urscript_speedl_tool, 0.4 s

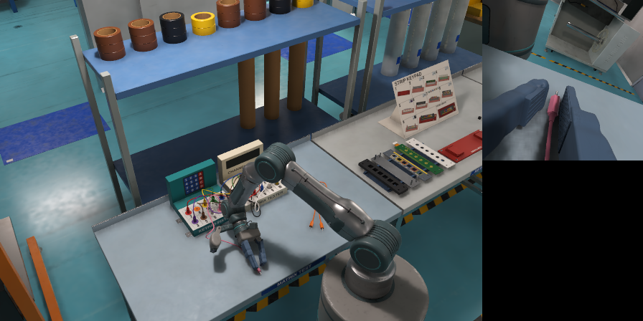R 14 1322 1019, 35 37 -86, -88 -17 -44, 19. Base. Camera 1347, -2 63 78, 100 3 0

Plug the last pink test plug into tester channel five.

speedl(in_tool([-0.012, -0.002, 0.015, 0.00, 0.00, -0.01]), a=5)
rq_move(211)
set_base([0.000, 0.000, 0.000])
